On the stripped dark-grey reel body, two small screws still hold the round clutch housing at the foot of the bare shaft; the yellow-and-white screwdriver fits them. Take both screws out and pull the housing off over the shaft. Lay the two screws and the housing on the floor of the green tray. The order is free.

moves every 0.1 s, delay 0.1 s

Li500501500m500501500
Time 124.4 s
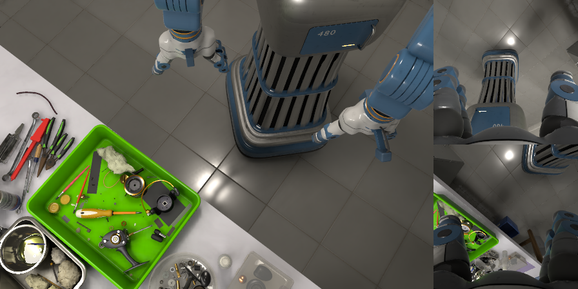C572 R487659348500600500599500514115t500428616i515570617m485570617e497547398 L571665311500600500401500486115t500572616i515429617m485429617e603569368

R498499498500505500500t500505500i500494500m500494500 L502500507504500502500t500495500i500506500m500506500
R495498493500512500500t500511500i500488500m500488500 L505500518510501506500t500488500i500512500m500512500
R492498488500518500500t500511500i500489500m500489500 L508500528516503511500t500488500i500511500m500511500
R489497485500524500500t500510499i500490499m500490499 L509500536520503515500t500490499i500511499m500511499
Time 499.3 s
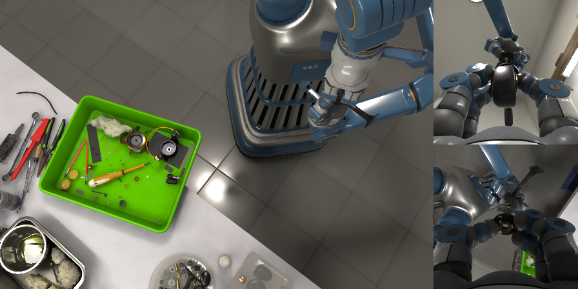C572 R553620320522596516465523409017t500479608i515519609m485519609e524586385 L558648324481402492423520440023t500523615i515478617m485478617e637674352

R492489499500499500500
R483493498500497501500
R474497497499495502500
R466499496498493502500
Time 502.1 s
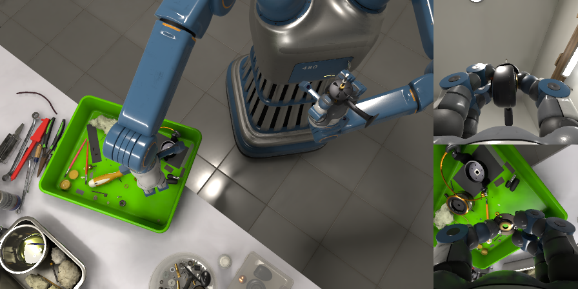C572 R462693297496600505536506407017t500480608i515519609m485519609e496617361 L558648324481402492423520440023t500523615i515478617m485478617e637674352

R497529499
R499524500
R500519501
R501513501
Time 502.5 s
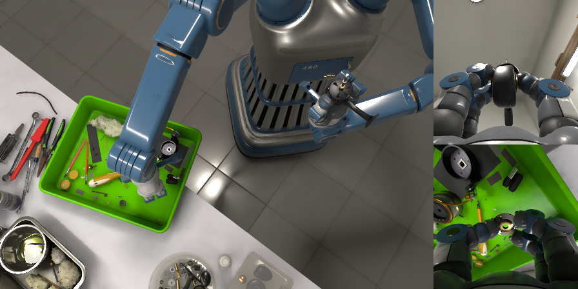C572 R459706296496600505536507407017t500480608i515519609m485519609e495624357 L558648324481402492423520440023t500523615i515478617m485478617e637674352

R500508500
R500504500
hold
hold
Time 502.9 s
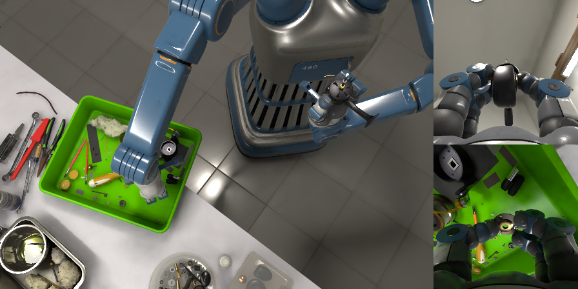C572 R459711296495600505536507407017t500480608i515519609m485519609e494626356 L558648324481402492423520440023t500523615i515478617m485478617e637674352

hold
hold
R500502501
R500505501
R500508501
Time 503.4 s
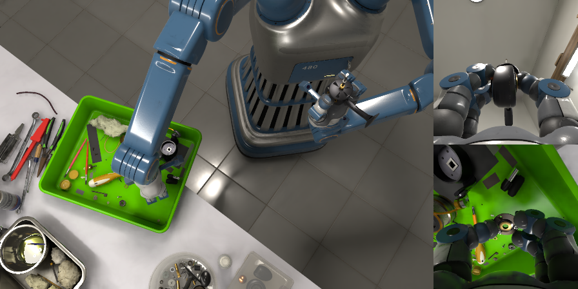C572 R460711296495600505536507407017t500480608i515519609m485519609e494626356 L558648324481402492423520440023t500523615i515478617m485478617e637674352

R500511500
R500512500
R500513501e502506496
R500511501
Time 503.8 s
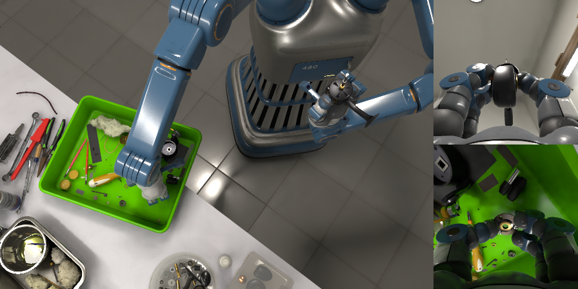C572 R459716296496600505536507407017t500480608i515519609m485519609e494629355 L558648324481402492423520440023t500523615i515478617m485478617e637674352

R501509500
R500507500
R500505501
R500503501
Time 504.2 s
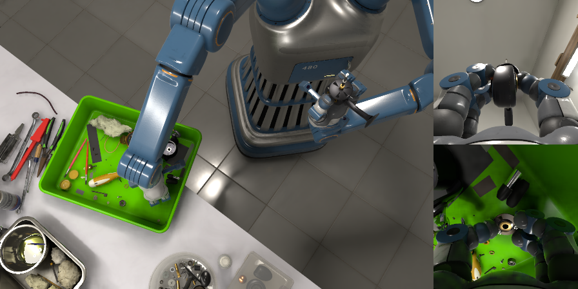C572 R460720296496600505536507407017t500480608i515519609m485519609e494631354 L558648324481402492423520440023t500523615i515478617m485478617e637674352

R500502500
hold
hold
hold
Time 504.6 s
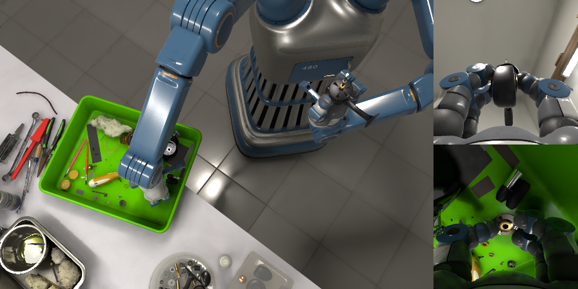C572 R460721296495600505536507407017t500480608i515519609m485519609e494632354 L558648324481402492423520440023t500523615i515478617m485478617e637674352

Ri500498498
Rt500500499i500501499m500501499
Rt500496500i500504500m500504500
Rt500495500i500505500m500505500
Rt500494501i500506501m500505501
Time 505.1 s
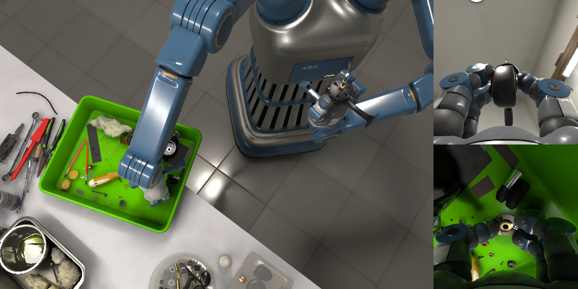C572 R460721296495600505536507407018t500479607i515519609m485520609e494632354 L558648324481402492423520440023t500523615i515478617m485478617e637674352

Rt500497501m500504501
hold
Ri500501500m500501500
hold
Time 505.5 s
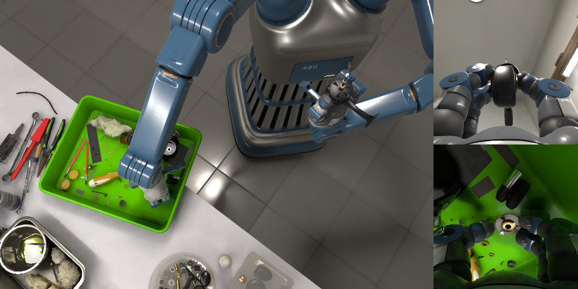C572 R460721296495600505536507407028t500474608i515524609m485525610e494632354 L558648324481402492423520440023t500523615i515478617m485478617e637674352

Rm500499500
Ri500499500
hold
R500500499
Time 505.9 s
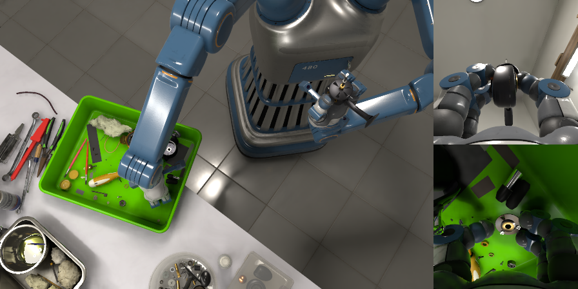C572 R460721296495600505536507407028t500474608i515525609m485524610e494632354 L558648324481402492423520440023t500523615i515478617m485478617e637674352

hold
R501500499
R501498499
R501496499
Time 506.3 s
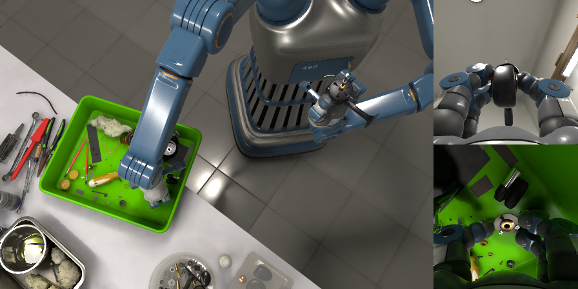C572 R460721295495600505536507407027t500474608i515524609m485524610e494632353 L558648324481402492423520440023t500523615i515478617m485478617e637674352

R500493500
R500491501
R500490501t500505500i500495500m500495500
R500491501
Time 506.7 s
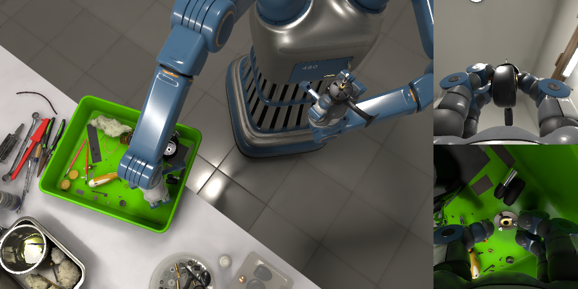C572 R460719295495600505536506407027t500474608i515524609m485524610e495631354 L558648324481402492423520440023t500523615i515478617m485478617e637674352

R500493500t500506500i500495500m500494500
R500494500t500506500i500495500m500494500
Rt500506500i500495500m500494500
Rt500506500i500495500m500494500
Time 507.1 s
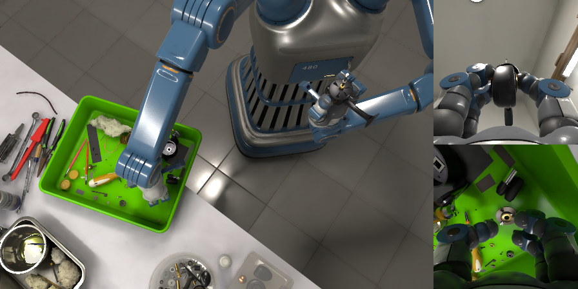C572 R460716295495600505536507407016t500480608i515519610m485518610e495629355 L558648324481402492423520440023t500523615i515478617m485478617e637674352

Rt500506500i500494501m500493502
Rt500506499i500493502m500493501
Rt500506499i500493501m500493500 Lt500485492i493514493
Rt500505500i500493500m500494499
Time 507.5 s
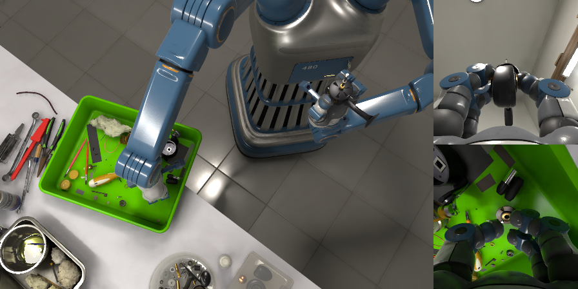C572 R460715295495600505536507407003t500487608i516513611m485512612e495629355 L558648324481402492423520440023t500523615i515478617m485478617e637674352

Rt500501499i500498499m500498500
Rt500504496i500495497m500496497
Rt500508494i500493495m500493495
Rt500509493i500492494m500492493
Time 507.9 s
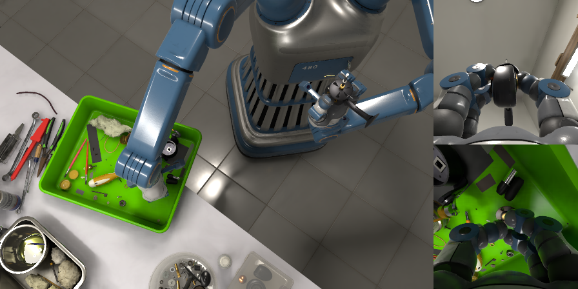C572 R460715295495600505536507407000t500491607i516508611m485507611e495629355 L558648324481402492423520440023t500523615i515478617m485478617e637674352

Rt500506496i500494496m500494496
Rt500501500i499499499m501499499
Rt500498502i499501501m501501501
Rt500498502i499501501m501501501
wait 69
Li493514492m509512494
hold
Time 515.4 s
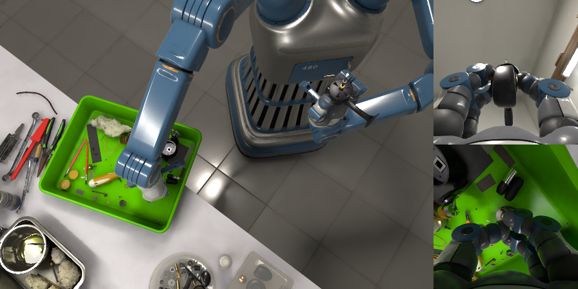C572 R460715295495600505536507407000t500494606i516506610m484506610e495629355 L558648324481402492423520440023t500523615i515478617m485478617e637674352

hold
hold
R500500501t500497501i499502500m501502500
R500501501t500490502i499512503m501510500
R500502500t500485502i499514500m501514500
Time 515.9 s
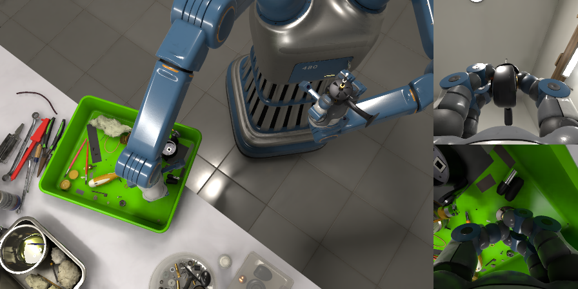C572 R460716295495600505536507407000t500492607i516507610m484507610e495629355 L558648324481402492423520440022t500523615i515478617m485478617e637674352

R500502500t500484501i500515499m500515499
R500502500i500512500m500512500
Ri500507499
R500502501m500504500
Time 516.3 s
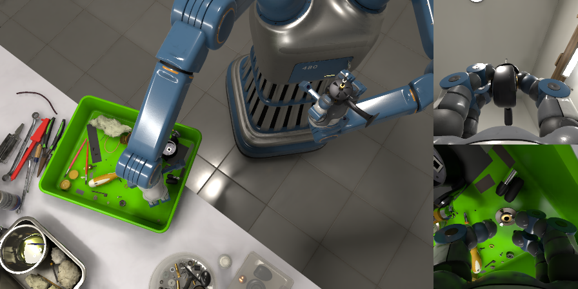C572 R460717295495600505536507407022t500477608i515522610m485521609e495630354 L558648324481402492423520440022t500523615i515478617m485478617e637674352

R500502501
R500502500
R500502500
R500503501
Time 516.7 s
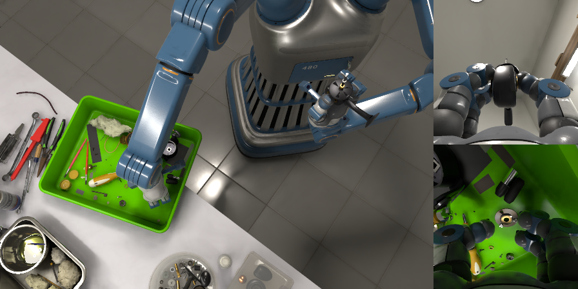C572 R460718295495600505536507407026t500475608i515524609m485523609e495630354 L558648324481402492423520440022t500523615i515478617m485478617e637674352

R500504501
R500504500
R500504500
R500504501
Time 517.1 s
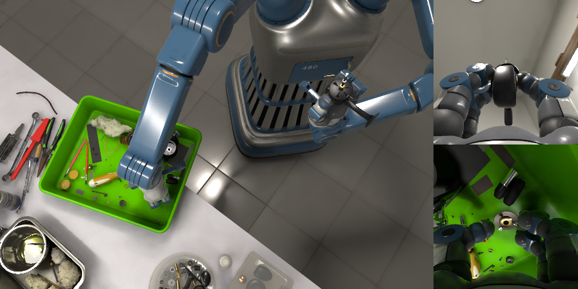C572 R460720295495600505536507407026t500475608i515524609m485523609e495631354 L558648324481402492423520440022t500523615i515478617m485478617e637674352

R500503501
R499502500
R499502500
hold
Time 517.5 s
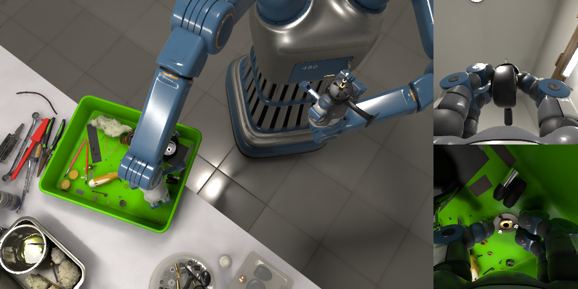C572 R460721295495600505536507407026t500475608i515524609m485523609e494632353 L558648324481402492423520440022t500523615i515478617m485478617e637674352

hold
Rt500503500i500498500m500497500
Rt500505500i500495500m500495500
Rt500502500
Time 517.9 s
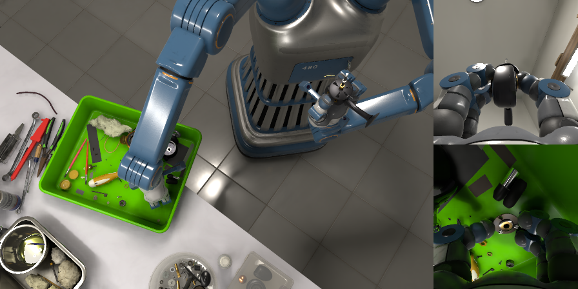C572 R460721295495600505536507407025t500476608i515523609m485522609e494632353 L558648324481402492423520440022t500523615i515478617m485478617e637674352

Rt500499500i500495500m500496500
Rt500502499i500499500m500499499
Rt500504498i500499499m500498499
Rt500506497i500499499m500497498
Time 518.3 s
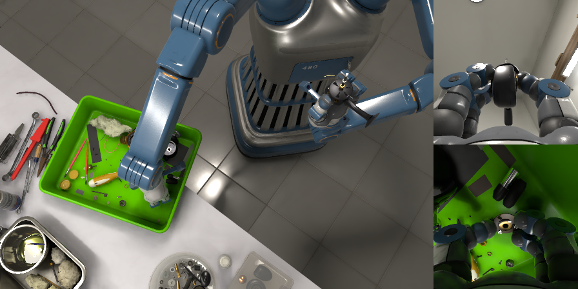C572 R460721295496600505536506407019t500478608i515519609m485519609e494632353 L558648324481402492423520440022t500523615i515478617m485478617e637674352

Ri500498499
hold
R501500500
Rt500502500
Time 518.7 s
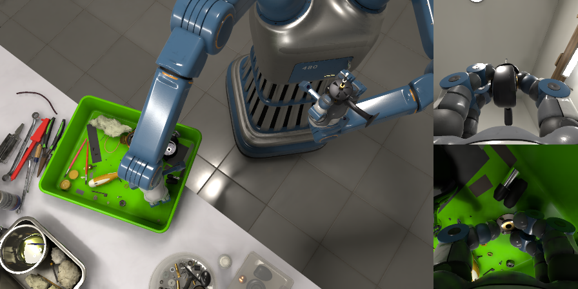C572 R460721295495600505536507407013t500482606i515518608m485516608e494632353 L558648324481402492423520440022t500523615i515478617m485478617e637674352

Rm500499500
R500500500i500499500
hold
hold
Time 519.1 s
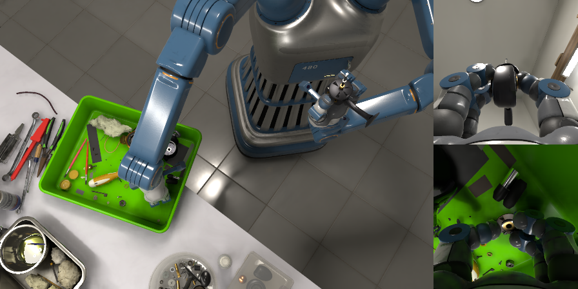C572 R460721295495600505536507407011t500483606i515517608m485516608e494632353 L558648324481402492423520440022t500523615i515478617m485478617e637674352

hold
Rt500501500m500501500
Rt500497501i500503501m500504501
Rt500493501i500506501m500507501
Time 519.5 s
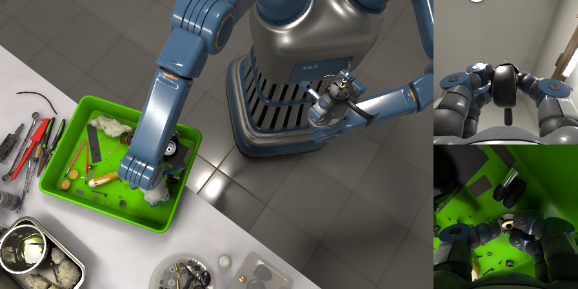C572 R460721295496600505536506407012t500483607i516517608m485516608e494632353 L558648324481402492423520440022t500523615i515478617m485478617e637674352

Rt500492501i500507501m500508501
Rt500494501i500506502m500506501
Ri500505502
R500500500499500499500i500505502
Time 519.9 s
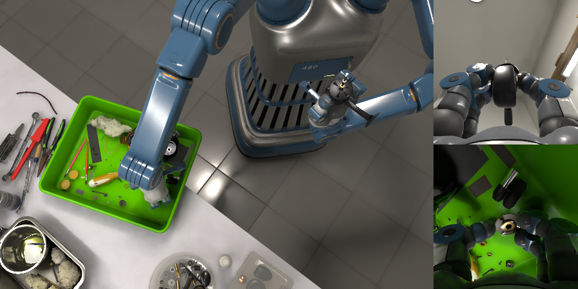C572 R460721295496600505536507407025t500475608i515522608m485523609e494632353 L558648324481402492423520440022t500523615i515478617m485478617e637674352

R500500499498500498500
R501500499497500497500
R501500498497500497500i499503501
R501499499498500498500i499501500
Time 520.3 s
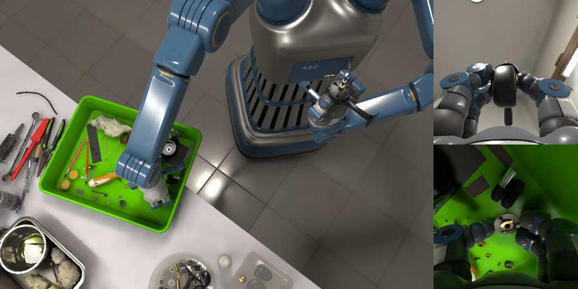C572 R460721294499600502536502407028t500475608i515526610m485524609e493632354 L558648324481402492423520440022t500523615i515478617m485478617e637674352

R500499500i500498499
hold
hold
R500497500i500499500
